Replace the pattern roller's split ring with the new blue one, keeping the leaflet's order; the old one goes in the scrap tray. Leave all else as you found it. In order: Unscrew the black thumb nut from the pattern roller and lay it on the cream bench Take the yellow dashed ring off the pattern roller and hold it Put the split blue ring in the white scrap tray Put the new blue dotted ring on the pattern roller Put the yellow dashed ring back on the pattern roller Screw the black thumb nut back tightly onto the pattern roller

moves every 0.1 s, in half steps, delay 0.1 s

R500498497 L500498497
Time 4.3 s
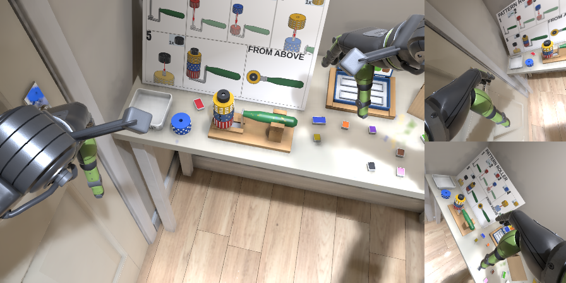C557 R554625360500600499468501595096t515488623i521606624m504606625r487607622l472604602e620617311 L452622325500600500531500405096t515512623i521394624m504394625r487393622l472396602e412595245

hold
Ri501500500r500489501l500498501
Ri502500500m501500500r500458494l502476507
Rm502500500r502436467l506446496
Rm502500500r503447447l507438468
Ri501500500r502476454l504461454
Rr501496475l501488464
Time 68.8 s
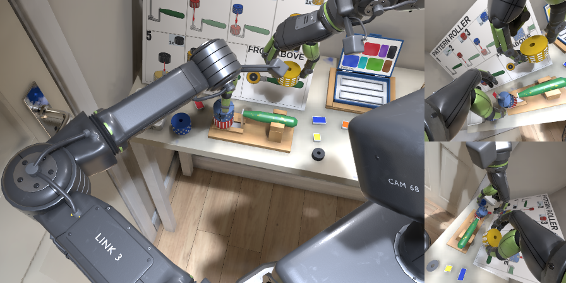C557 R536646387500600500402500522040t515517624i524573625m506574625r489543556l478542551e635595382 L503658384500600500498500400062t515491625i524415625m506415625r490460566l479461560e445611308

hold
hold
R499498499
L500502497
L497516497
L493530499
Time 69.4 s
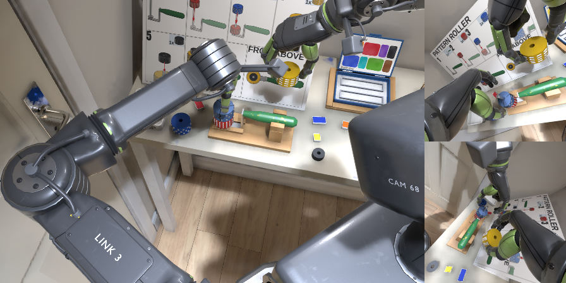C557 R536646387500600500402500522040t515517624i524573625m506574625r489543556l478542551e635595382 L503658384500600500498500400062t515491625i524415625m506415625r490460566l479461560e445611308

L493540499
L496544499
L497540497
L500532497
L500518497
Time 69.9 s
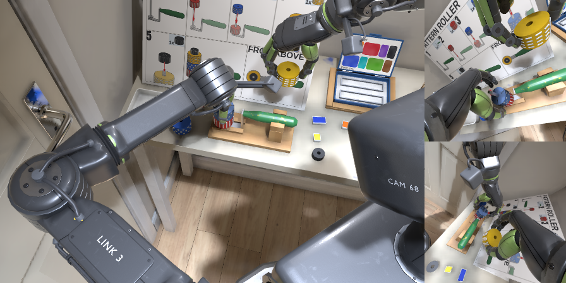C557 R535646387500600500402500522040t515517624i524573625m506574625r489543556l478542551e635595382 L502669384500600500498500400062t515491625i524415625m506415625r490460566l479461560e444617307

L500508497
hold
hold
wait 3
L497498500t500489500i500512500m500512500
hold
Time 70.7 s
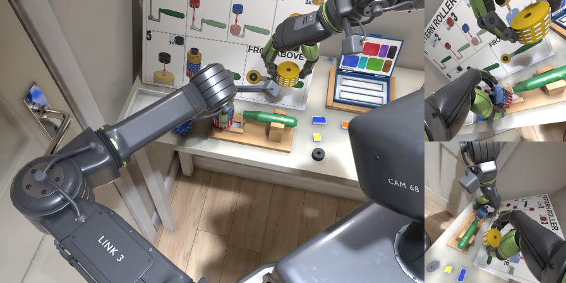C557 R536646387500600500402500522040t515517624i524573625m506574625r489543556l478542551e635595382 L502671384500600500498500400058t515490625i524417626m506417625r490460566l479461560e444618307

L496498499t500489500
Lt501492499i500503499m500503499r500500499l500500499
Lt502477495i499510498m499509497r500500497l500500498
L500498497t503463488i498517496m499516494l501500497
Li498518496m499517494r500500497
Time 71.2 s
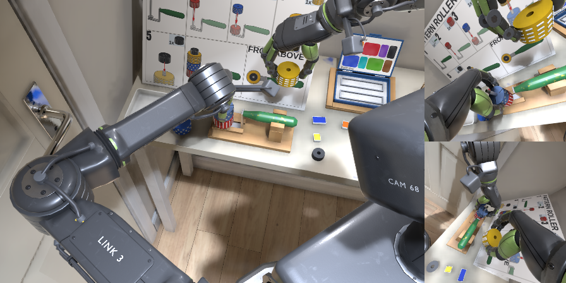C557 R535646387500600500402500522040t515517624i524573625m506574625r489543556l478542551e635595382 L501671384500600500498500400041t515480624i524424625m506425625r490460564l478461558e444618307

Li498521495m500519494r500500497l501499497
Lt503471491i498519496m500517495r500500497
Lt502475493i498515497m500514496r500500497l500500498
L500494497t501481496i498511498m500510498r500500497l500500498
L500480497t501487498i499507499m501506499l500500498
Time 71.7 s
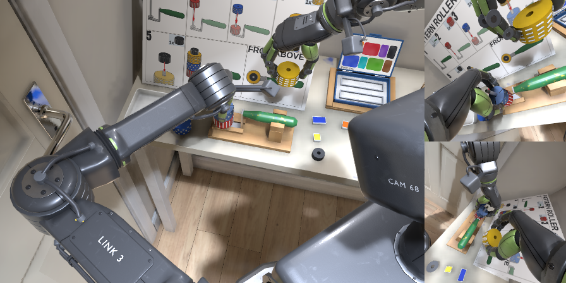C557 R535646387500600500402500522040t515517624i524573625m506574625r489543556l478542551e635595382 L501671384500600500498500400040t515481624i524425625m505426625r490460560l479460554e444618307

L500460497t501491498i499506499m501505499r500499497l500499498
L500438497t500492498i499505499m501504499l500499498
L500424497t500493499i499504500
L497424497t501488498i499506499m500505499r499498499l500499499e503454497
L494436497t502481497i499509499m500509498
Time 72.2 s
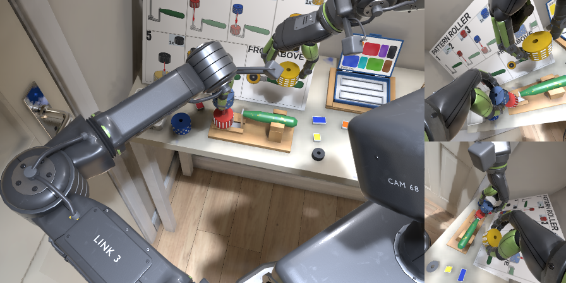C557 R535646387500600500402500522040t515517624i524573625m506574625r489543556l478542551e635595382 L501657384500600500498500400042t514482624i524425625m506426625r490459557l478459552e444612307

L484456502t502477495i499512498m500511497
L472476506500498500500
L453494510t502479496i498511498m500510497
L436506513501496499500t501482496i498510498m500509497
L418516518t501483497i498509498m500508498
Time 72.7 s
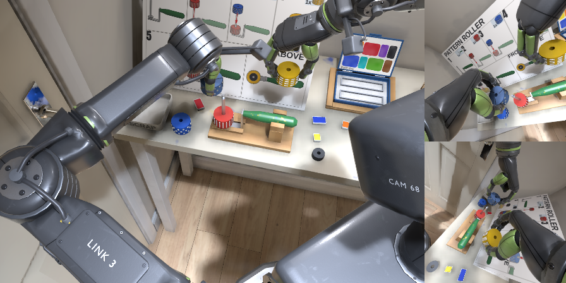C557 R535646387500600500402500522040t515517624i524573625m506574625r489543556l478542551e635595382 L491650387500600500499500400040t515481624i524426626m506426625r490457556l478459551e442608303

L405518519500496500500t501485497i498508498m500507498
L400522522500494500500r500499499
L407524521t501486498i499508499
L418536518500496500500t502484497
L432544515501496501500t502483497i499509499m500508498
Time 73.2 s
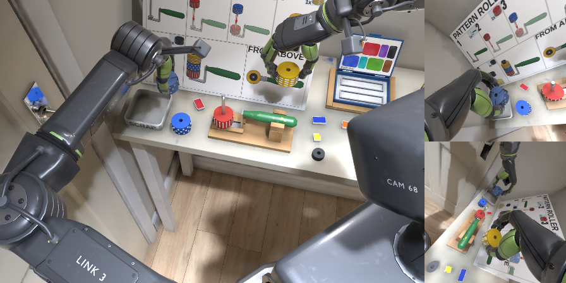C557 R535646387500600500402500522040t515517624i524573625m506574625r489543556l478542551e635595382 L467658393500600500503500400041t515482624i524426625m506426625r490457556l478459551e438614298

L452558509501496501500
L468566505500496500500t501484497i498508498m500507498
L483564503
L493554501503498500500t501486498i499507499
L499532499t501485498
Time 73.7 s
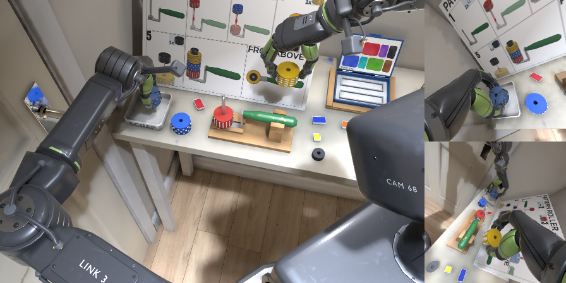C557 R535646387500600500402500522040t515517624i524573625m506574625r489543556l478542551e635595382 L459674395500600500506500400041t515482624i524426625m506427625r490457556l478459551e437622297

L500512497t501483497i499508499
hold
Lt501485497
L500498497t501486498
Lt501487498i499507499m500506499
hold
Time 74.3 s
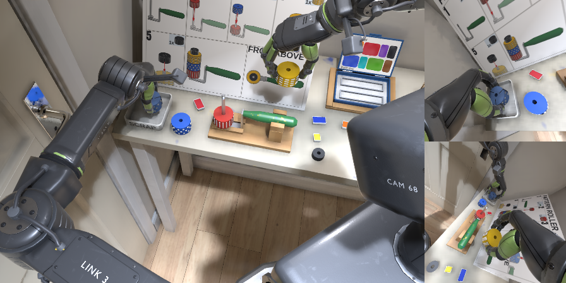C557 R535646387500600500402500522040t515517624i524573625m506574625r489543556l478542551e635595382 L459676394500600501506500400041t515482625i524426626m506426625r490457556l478459551e437623297

Lt501487498
Lt501488498
Lm500505498
Lt501489499i499506499
hold
L500498497t501488498
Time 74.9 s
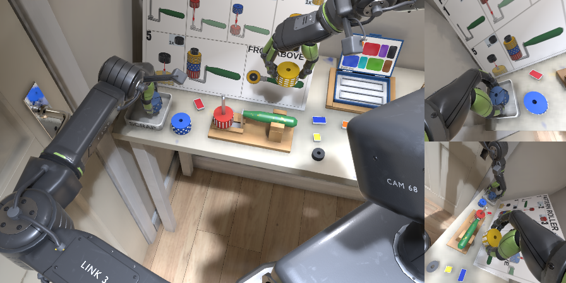C557 R535646387500600500402500522040t515517624i524573625m506574625r489543556l478542551e635595382 L458676394500600501506500400041t515482625i524426626m506426625r490457556l478459551e437623297

L500498494t501487498
L500500492
L499504493
L499508496
L500510497
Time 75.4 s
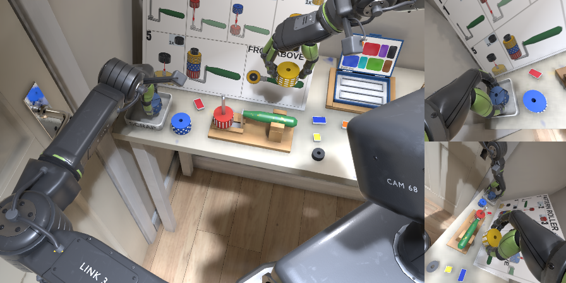C557 R535646387500600500402500522040t515517624i524573625m506574625r489543556l478542551e635595382 L458677394500600501506501400041t515482625i524426626m506426625r490457556l478459551e437624296

L500510497
L500508497
L500508497
L501508499
L501510499
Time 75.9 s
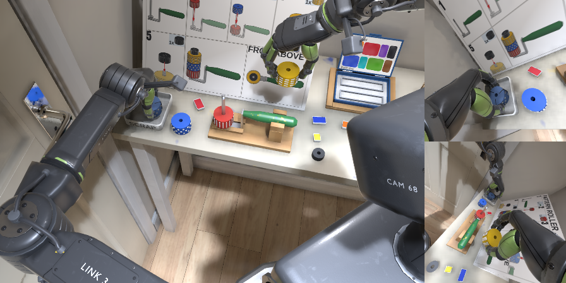C557 R535646387500600500402500522040t515517624i524573625m506574625r489543556l478542551e635595382 L458680393500600500506500400041t515482625i524426626m506426625r490457556l478459551e437625296

L500508497
L500508497
L500506497
L500504497
L500504497
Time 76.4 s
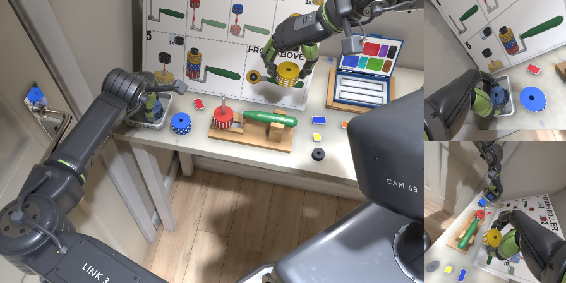C557 R535646387500600500402500522040t515517624i524573625m506574625r489543556l478542551e635595382 L458683393500600501506501400041t515482625i524426626m506426625r490457556l478459551e437626296

L500504497
hold
Rt502513497i500495499 L500498497i498507499m501506499
hold
hold
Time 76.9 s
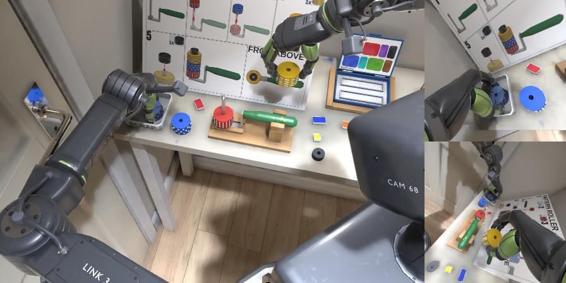C557 R535646387500600500402500522040t515517624i524573625m506574625r489543556l478542551e635595382 L458684393500600500506500400041t515482625i524426626m506426625r490457556l478459551e437627296

hold
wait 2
Rt501517498i499492499m499491498 L501498499t501492499i499505499m500504499
Rt501520496i499491498m499490497 L501496499t500498500i500501500m500501500
Lt500502500i500498500m500498500
Rt501518497 Lt500503500i500496500m500496500
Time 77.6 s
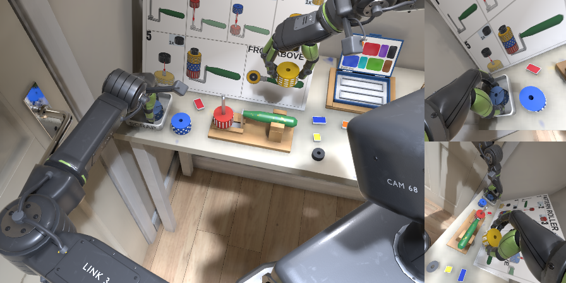C557 R535646387500600500402500522040t516518624i525573625m506573625r489543556l478542551e635595382 L458683393500600500506500400043t515483625i524425626m506425626r490457556l478459551e437626296

Rt501516497i499493499m500492498 L499494499t500506500i500493500m500493500r500501501l500500501
Rt500515497 L499488499t500510500i500490500m500490500r500502504
Rt500515498i499494499 L500470497500502500500t500507500i500493500r500501503l501502505
Rt500514498m500493498 L506452494500504500500m500496500r500502506l500501503
Rt500513498 L514438491500506500500r500500504l501503504
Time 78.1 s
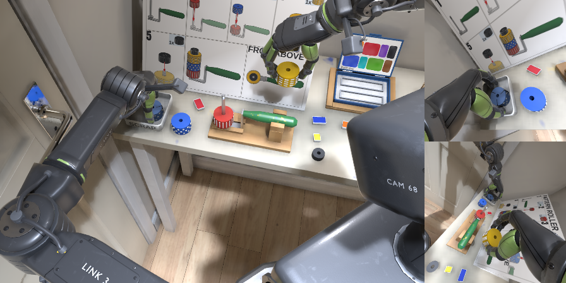C557 R535646387500600500402500522040t516518624i524573625m506574626r489543556l478542551e635595382 L458681393500600500506500400061t514491625i524415626m507415626r490458559l478459553e437625296

Ri499494499 L524434487499508501500r500500504l501502503
Rt501512498i499495499 L535446481500510500500r500500503l501501503
L544466476500508500500r500500502
Rm500494498 L555488470500508500500r500500502
Rt500513498 L561500467500510500500r500500501l500500501
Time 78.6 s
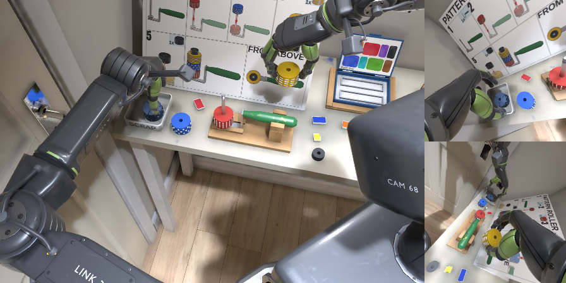C557 R535646387500600500402500522040t515517624i524573625m506573625r489543556l478542551e635595382 L466667390500600500499500400063t514492625i524414626m507415626r490459564l479462558e436619295

L549516473r500501501
Rt500514498i499494499m500493499 L532522481r500501501
Ri499493499m500492498 L517518489l500499501
Rt501515497 L506508494
Rt501514498 L500502497
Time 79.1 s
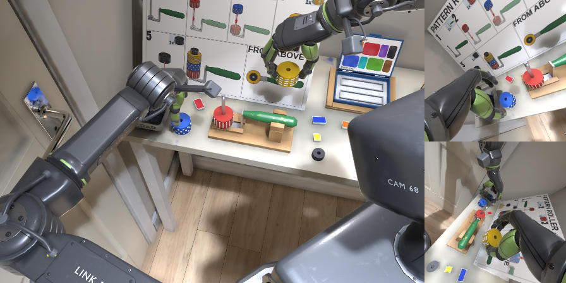C557 R535646387500600500402500522040t515518624i524573625m506574626r489543556l478542551e635595382 L477671384500600500494500400063t514492625i524414626m507415626r490460566l478461559e435620294

hold
Rt501512498i500494499m500493498
Ri500495499
Rt501512498
Rt500511498i499495499m500494498
hold
Rt501513498 L501498499
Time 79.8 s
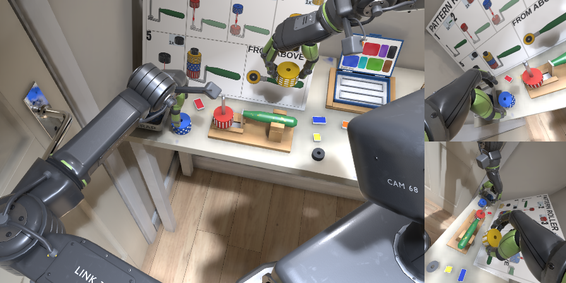C557 R535646387500600500402500522040t515517624i524572625m506573625r489543556l478542551e635595382 L477671384500600500494500400063t514492625i524414626m507415626r490460566l478461560e435621294

Rt501515498i499494499m500493499 L501502499500502500500
Rt501517497i499493499m500492498 L500516497
L499530496500500500500
Rt501515498 L497540497
Rt501513498i499494499m500492498 L497544497
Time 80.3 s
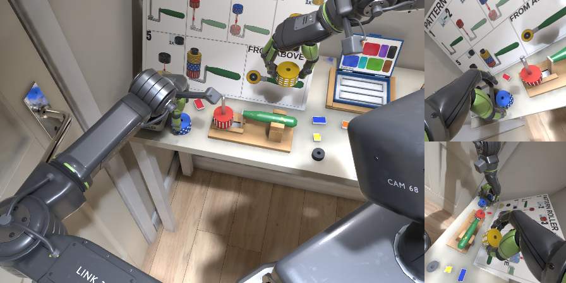C557 R535646387500600500402500522040t515518624i524573626m506574626r489543556l478542551e635595382 L477677384500600500494500400063t514492625i524414626m507415626r490460566l478461560e436624294

Rt501512498m500493498 L500540497
Rt501511498i499495499 L500532497
Rm500494498 L500518497
Rt500510498 L500508497
Rt500513498
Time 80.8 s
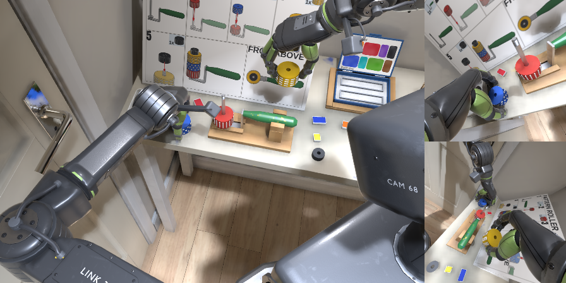C557 R535646387500600500402500522040t515517624i524572625m506573625r489543556l478542551e635595382 L477685384500600500494500400063t514492625i524414626m507415626r490460566l478461560e436627294

Rt501515498i500494499m500493499
Rt501517497i499493499m500492498
Rt501517497
Rt501515498
Rt501513498i499494499m500492498
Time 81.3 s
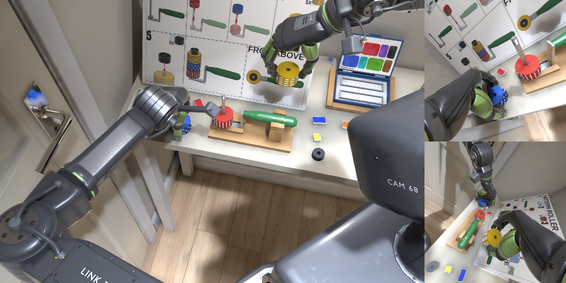C557 R535646387500600500402500522040t515518624i524573626m506574626r489543556l478542551e635595382 L476685384500600500494500400063t514492625i524414626m507415626r490460566l478461560e436628294

Rt501512498m500493498
Rt501511498i500495499
Rt501510499m500494499 Lt501495500i500505500m500506500
Lt501489500i500511500m500512500
Rt501511498 Li500511500
Lt500491500i500505500m500506500
Lt500497500i500504500m500500499
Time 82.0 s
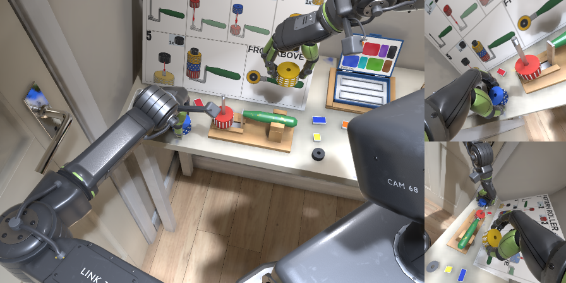C557 R535646387500600500402500522040t515517624i524572626m506573626r489543556l478542551e635595382 L476685384500600500494500400044t515483625i524425626m507425626r490460566l478461560e436627294

Rt500510499i499496499 Lt500487498i499508499m499508498r500500499l501500499
Rt500512499i499495499 Lt502472492i499515496m499515495r500500497l501500497
Lt503465489i498518495m499519494
Rt501513498m500494498 Lt502472492i499514496m500515495r500500497
Rt501511498 L501498499t501478495i499512498m500513497r500500497l501500497
Rt501510498i499496499 Lt500486497i499509499m500509498
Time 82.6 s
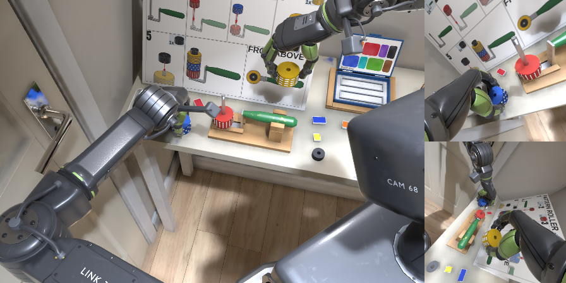C557 R535646387500600500402500522040t515517625i524572625m506574626r489543556l478542551e635595382 L476685384500600500494500400039t516481624i524427625m506426625r490460563l479461557e436627294

Rm501495498 Lt500489498i499507499m500508499r500500497
Rt501512498m501494498 Lt500492499i499505499m500506499r500500497l500500498
Rt501516498i499493499m500492498 L500496497t500494499i499503499m500505499l500500498
Rt501519497i499492499m500490498 L500484497t500495499m500504499r500499499l500499499
Ri499491498m500490497 L499468499t500494499r500498500l500499500
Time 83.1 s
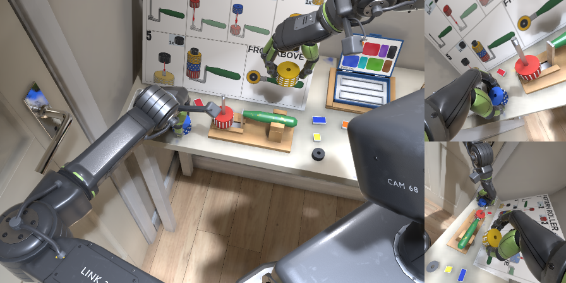C557 R535646387500600500402500522040t515518624i524573625m506574626r489543556l478542551e635595382 L477685384500600500494500400041t515483624i524427625m506427626r490460559l479460553e436627294

Rt501517497i499492498 L499448499t501490499i500504500m500505499
Rt501514498i499493499m500492498 L500434497500498500500t501484498i500506499m500507498r499499499l500499499
Rt501512498i499495499m500493498 L504418499t502479496i499509498m500510497r499499498
Rm500494498 L510412499500498500500t501483497i499508499m500509498l500499498
Rt501511498i500495499 L521420501500498500500t501488498i499506499m500507498r500499498
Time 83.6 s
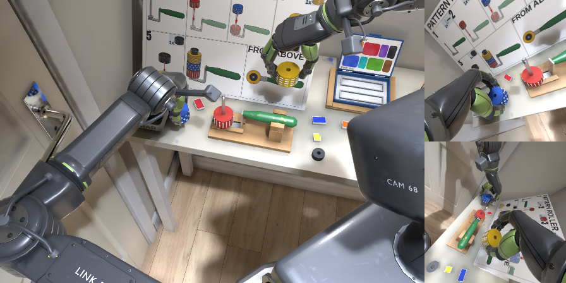C557 R535646387500600500402500522040t515517624i524572625m506573626r489543556l478542551e635595382 L477668384500600500495500400040t515482624i524428625m506427625r490458558l478459552e436618294

Ri500496499 L531432503t501489498i499505499
Rt501512498i500495499 L542446505500498500500t500490498m500506498r500499499
Rt501515498i499494499m499493498 L550458507t500491499i499504500m500505499
Rt501517497i499493499m499492498 L551470505499498501500t500489499
L545478505t501487498i499505499m500506498
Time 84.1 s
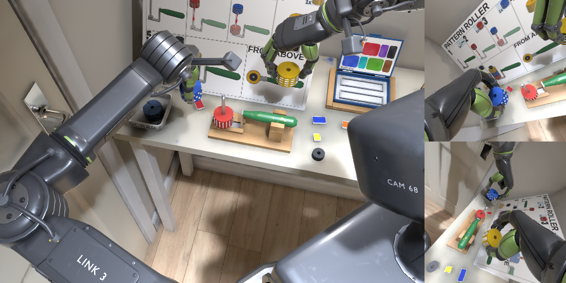C557 R535646387500600500402500522040t515517624i524572625m506574625r489543556l478542551e635595382 L486654386500600500496500400041t515483624i524428625m506427625r490457556l478458551e439612300

Rt501516497 L535492504t501488499
Rt501515498 L524504501t500491499i500504499m500505499
Rt501514498 L513508498
Rt501513498i499494499 L504506499501500499500
Rm500493498
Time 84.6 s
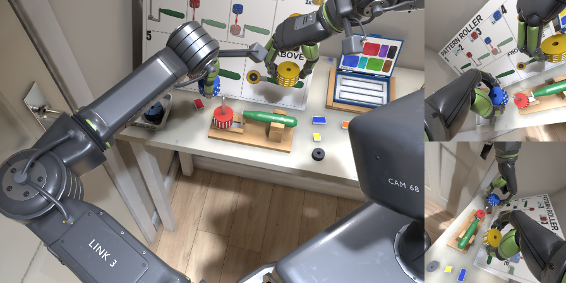C557 R535646387500600500402500522040t515518624i524572625m506573625r489543556l478542551e635595382 L495653387500600500497500400041t515483625i524428626m506427626r490457556l478458551e443610305

Rt501512498i499495499
Lt500492499r500500501l500500501
hold
Li499503500
Lr500500501l501501501
Li499503499
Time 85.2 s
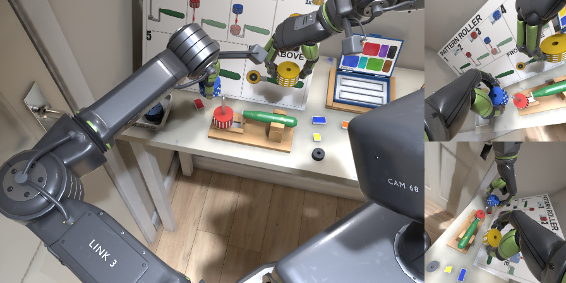C557 R535646387500600500402500522040t515517624i524573625m506573625r489543556l478542551e635595382 L495653387500600500497500400041t515483625i524427626m506427626r490457557l478458552e443611305

Rt501513498i499494499 Lt500493499m500504499
Lt500494499r500501501
Lt501492499l500500501
Lt501488498i499505499m500506498l500499500
L503498494t501487498m500507498r500499499l500499499
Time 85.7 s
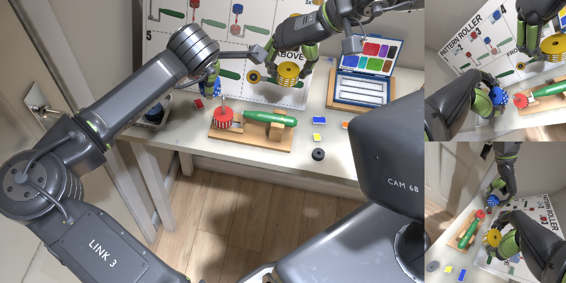C557 R535646387500600500402500522040t515517624i524572625m506573625r489543556l478542551e635595382 L495653387500600500497500400041t515483624i524427625m506427626r490459559l478459553e443611305

L507498493t501486498i499506499r500499498
L508498494l500500498
L511498494r500499498
L511498494
L510498493
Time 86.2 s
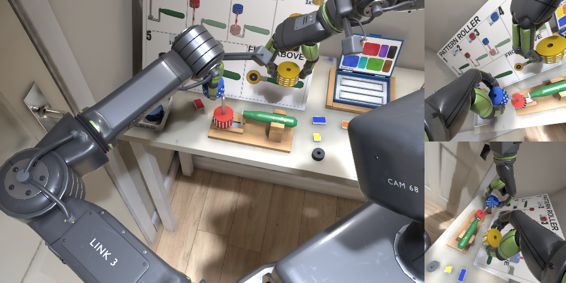C557 R536646387500600500402500522040t515517624i524572625m506573625r489543556l478542551e635595382 L497653386500600500497500400041t516483624i523427625m506427626r490457556l478458551e444610306

L508498494t500488498i500505499
L508498494
L508498494
L510498493
L510498493
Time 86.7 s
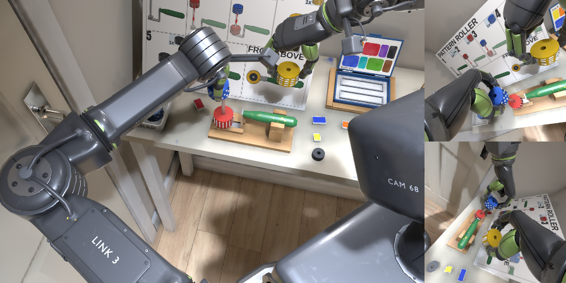C557 R535646387500600500402500522040t515517624i524572625m506573625r489543556l478542551e635595382 L500653385500600500497500400041t516483624i524428625m506427626r490457556l478459551e444610307

L508498494
L508498494
L507500496
Rt500513498
L500502497
